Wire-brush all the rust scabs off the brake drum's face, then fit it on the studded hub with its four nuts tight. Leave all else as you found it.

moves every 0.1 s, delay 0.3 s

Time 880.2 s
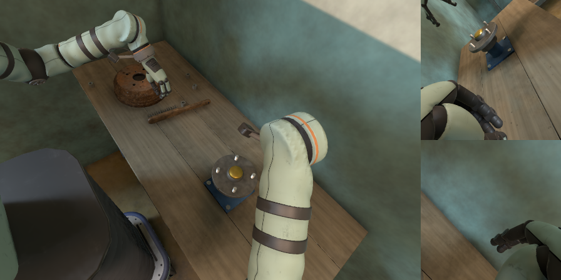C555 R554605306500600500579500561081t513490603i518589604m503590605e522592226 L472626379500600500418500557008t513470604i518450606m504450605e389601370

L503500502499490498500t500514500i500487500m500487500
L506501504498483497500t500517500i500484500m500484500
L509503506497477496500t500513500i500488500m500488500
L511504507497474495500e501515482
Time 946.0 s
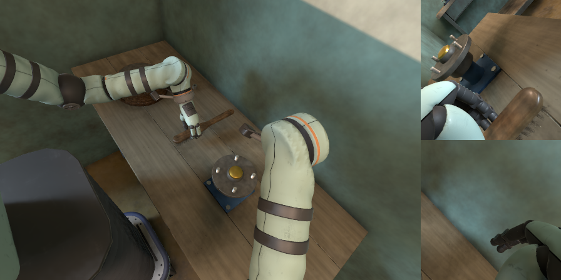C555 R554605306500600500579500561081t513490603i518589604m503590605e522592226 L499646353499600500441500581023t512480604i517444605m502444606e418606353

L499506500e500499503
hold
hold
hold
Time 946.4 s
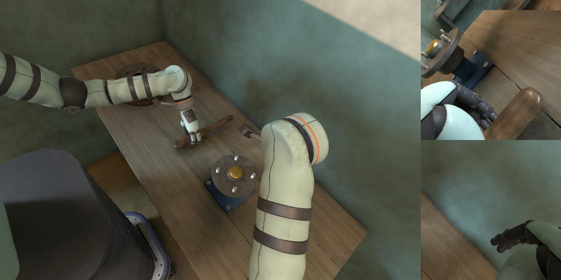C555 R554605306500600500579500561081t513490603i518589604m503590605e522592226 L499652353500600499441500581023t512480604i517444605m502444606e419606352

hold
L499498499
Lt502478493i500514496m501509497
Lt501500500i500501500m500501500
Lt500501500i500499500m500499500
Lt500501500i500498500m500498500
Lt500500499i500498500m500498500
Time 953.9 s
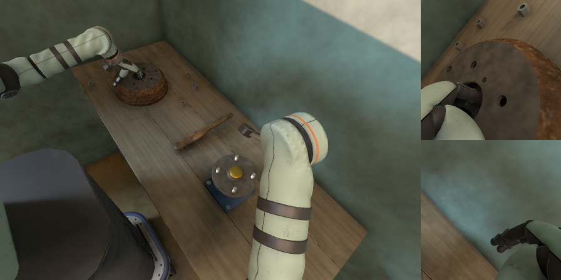C555 R554605306500600500579500561081t513490603i518589604m503590605e522592226 L436651416483598489417479448081t510524597i518426606m503427605e371606360

Lt499502498i500506500m500506500
Lt498502498i500517500m500514501
Lt498501499i501516500m500516499
Lt499499500i500521495m501520493
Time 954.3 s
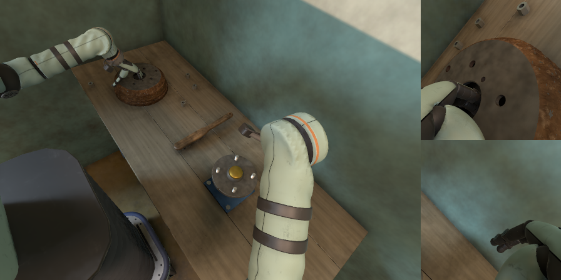C555 R554605306500600500579500561081t513490603i518589604m503590605e522592226 L436651416483598488417479448081t510527595i518428606m503428605e371606360

Lt499497502i500520493m501519491
Lt499495504i499519492m501518490
Lt499493504i498517490m500516488
Lt499495503i499511491m500513488
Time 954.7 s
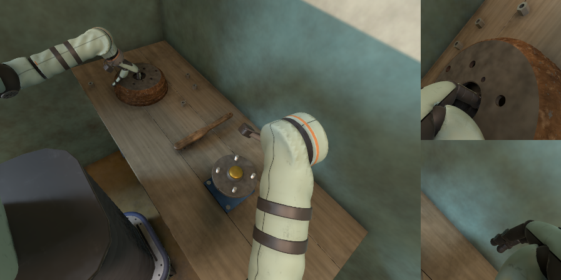C555 R554605306500600500579500561081t513490603i518589604m503590605e522592226 L436651416483598489417479448060t509528594i518456601m504454598e371606360

L500500500500500500500t498497501i499512489m500508491
Lt495495502i500513487
Lt493494502i500513486
Lt492493502i500511485
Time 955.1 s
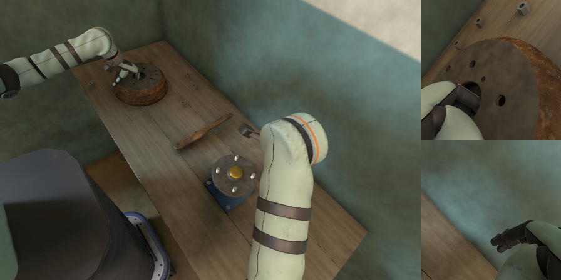C555 R554605306500600500579500561081t513490603i518589604m503590605e522592226 L436651416482598488418479447045t510526595i517468592m504469586e371606360

Lt495495502i498509486
L499496500t497497501i497507488
L499494500
L499490500
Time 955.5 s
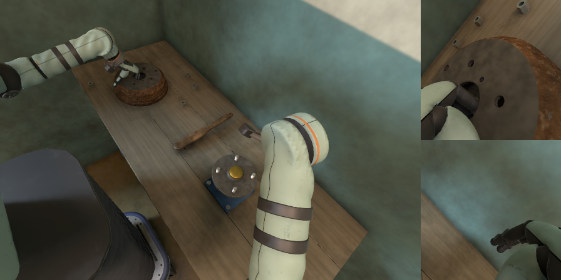C555 R554605306500600500579500561081t513490603i518589604m503590605e522592226 L436652416481597488418477447039t509524596i516474583m504470584e371606360

L500486500502501496500e498501498
L500482500503501495500t482500496i501498504
L501477500504501494500t483499497i501498506
L502472499504501493500t486499497i501500504
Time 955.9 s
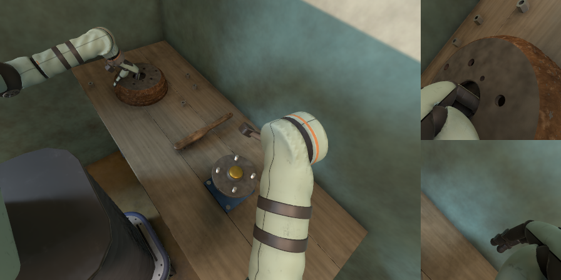C555 R554605307500600499579500561081t513490603i518589604m503590605e522592226 L436652416481597488418477447039t509523596i516473583m504470584e371607360

L502470499505500492500t492500497i500509496m501503494
L501467499505500492500t497500499i500514490m501507489
L501463498504501493500t497499499m502511486
L502444499504501494500t498497501
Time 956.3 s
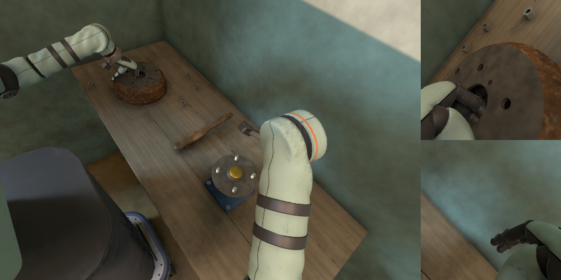C555 R554605307500600499579500561081t513490603i518589604m503590605e522592225 L437646417489599493417487446048t491523592i517461596m504464592e368607359

L502437499504500495500t499496502
L500500496500500501500t499493503e506505496
Lt499491505e509513488
Lt499490504e501507492
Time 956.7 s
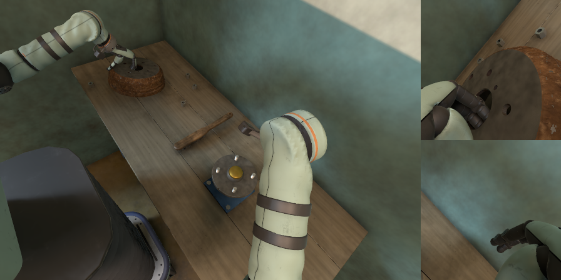C555 R554605307500600499579500561081t513490603i518589604m503590605e522592225 L437631418492600494416490446047t487523590i517463595m504464593e365603363

R499497498 L502478500500500499500t497500498
L501477497
L500483495t500501500
L501487496t507501503
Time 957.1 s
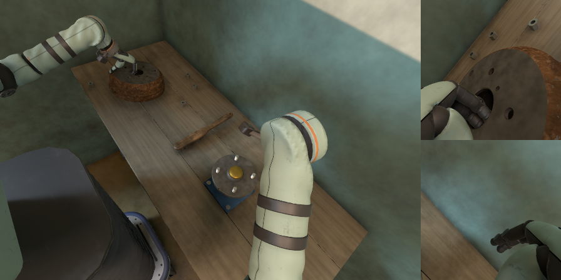C555 R554605307500600499579500561081t513490603i518589604m503590605e522592225 L436640417486598490417483447043t480519590i517462597m504463594e368605361

L501488498t513502505
L501488499t515501505
L500488499
L501488497
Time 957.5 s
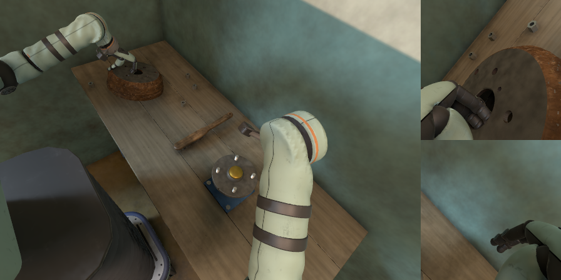C555 R554605307500600499579500561081t513490603i518589604m503590605e522592225 L436640416486599490416483448045t483522589i517464595m504464593e368605361

L501487496
hold
L500487497
L500487498
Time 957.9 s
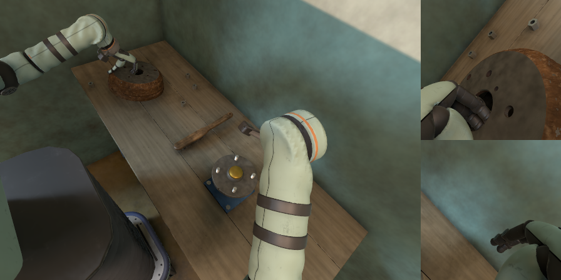C555 R554605307500600499579500561081t513490603i518589604m503590605e522592225 L436642416486598490417483447050t491526588i517463596m504465593e368605361

L500485498
L501482498503500497500
L501478498
L500475497503500496500
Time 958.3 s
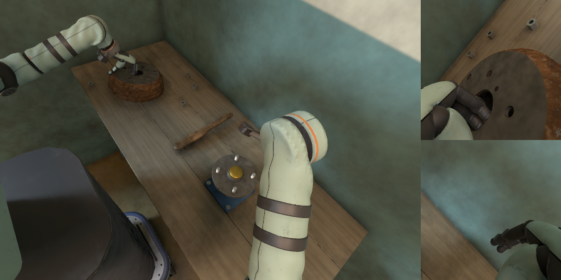C555 R554605307500600499579500561081t513490603i518589604m503590605e522592225 L436642416486598490417483448050t491526588i517463596m504465593e368606361

L500470497504500496500
L500466497504500495500
L500460497504500494500
L500455497504499494500
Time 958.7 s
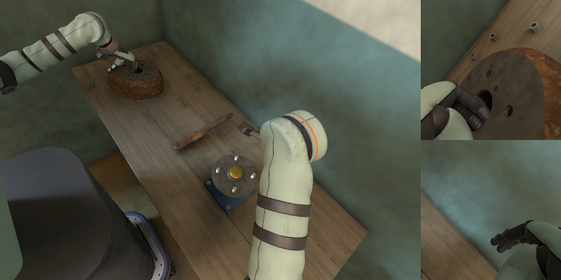C555 R554605307500600499579500561081t513490603i518589604m503590605e522592225 L436637417487599491416485447050t491526588i517463596m504465593e367604362

L500451497505499494500
L500450497505500494500
L500454497504500495500e500498503
L500460497504500495500e500500501
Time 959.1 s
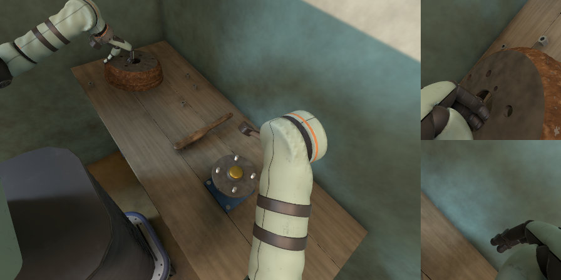C555 R554605307500600499579500561081t513490603i518589604m503590605e522592225 L436623417491599494416490446050t491526588i517463596m504465593e364601365

L500468497e497498502
L501473497503500496500e496497502
L501476497e496499501
L500482496500500500500t490492502e503501502
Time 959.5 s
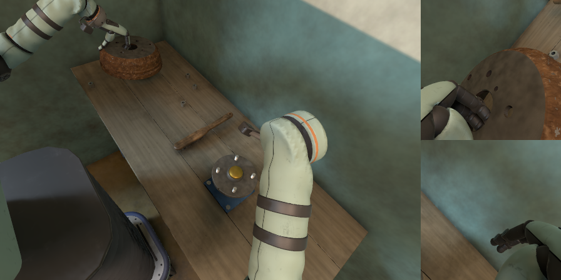C555 R554605307500600499579500561081t513490603i518589604m503590605e522592225 L436614417494600496416493446050t491526588i517463596m504465593e364599367

Lt488490501e503502500
Lt488489501e499501498
Lt490487500e497500498
Lt499489505e497500498
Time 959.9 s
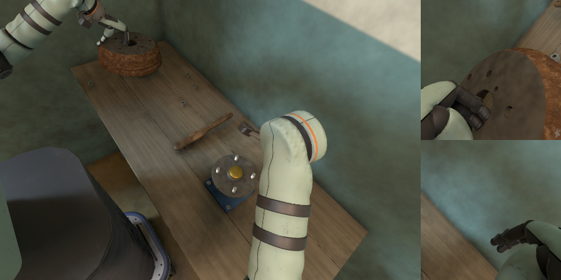C555 R554605307500600499579500561081t513490603i518589604m503590605e522592225 L436613416492600495417490446045t478521586i517464596m504464593e366598368

Lt509492509e497500498
Le497501498
Le497500498
Le497500498
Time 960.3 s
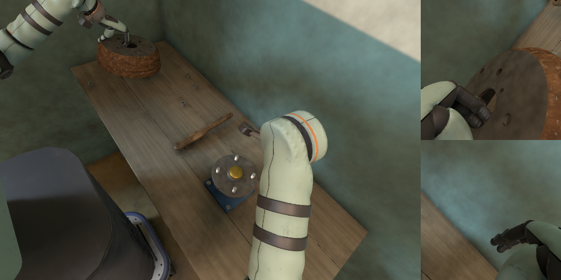C555 R554605307500600499579500561081t513490603i518589604m503590605e522592225 L436612416492600495416491446040t473516586i517464595m504463593e366598368

L501484497e497501498
L501483498503500496500e497501498
L501482498503500495500e497502498
L502482498503500495500e498502499
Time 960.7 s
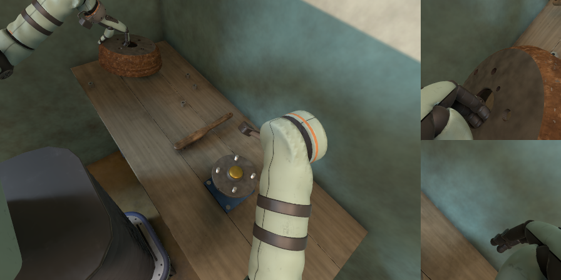C555 R554605307500600499579500561081t513490603i518589604m503590605e522592225 L436612416492600495416490446042t478517589i517462596m504462593e366598368

L502482498e498502499
L502483498503500496500e499502498
Le498502497
L501484497502500496500e498503498
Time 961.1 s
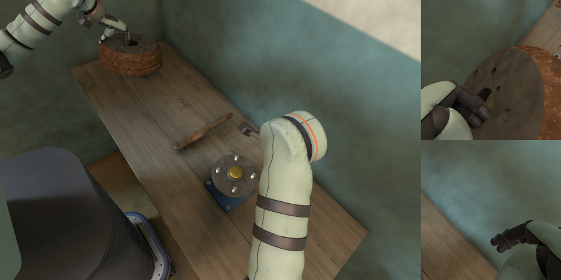C555 R554605307500600499579500561081t513490603i518589604m503590605e522592225 L437612417494600497416493446042t478517589i517462596m504462594e366598368

Le498502498
Le497501498
Le497501498
L500484496e497501498
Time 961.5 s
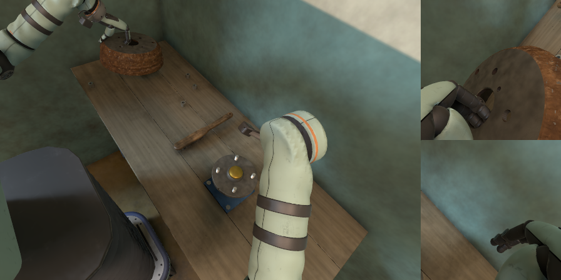C555 R554605307500600499579500561081t513490603i518589604m503590605e522592225 L437611417495600497416494446042t476516588i517462596m504462594e366598368

Le497501498
Le497501498
Le497501498 B500495500
Le497501498 B500481500
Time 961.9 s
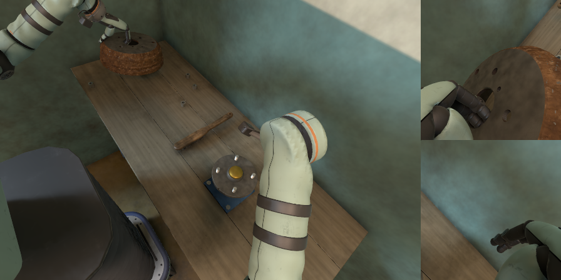C555 R554605307500600499579500561081t513490603i518589604m503590605e522592225 L437611417495600497416494446042t476516588i517462596m504462594e366598368

Le498501498 B501466500
Le498501497 B501457500
L507480489e497501497 B500455500
L503483493e496501498 B500463500
